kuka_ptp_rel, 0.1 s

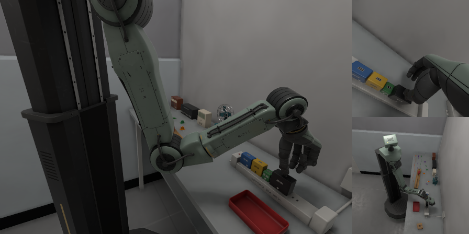R joints -12 10 117 14 -93 -26, 557 163 945, 4 -7 -100, 74 67 -2, 37, tips 16 30 147, 31 86 150, 8 86 150, -13 48 80. Torso joints 681. Base. Camera 332 -386 1287, -29 89 -36, 95 32 3

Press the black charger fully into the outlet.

PTP_REL {A1 0.00, A2 -0.03, A3 0.12, A4 0.00, A5 -0.07, A6 0.02}
GRIP(42.7)
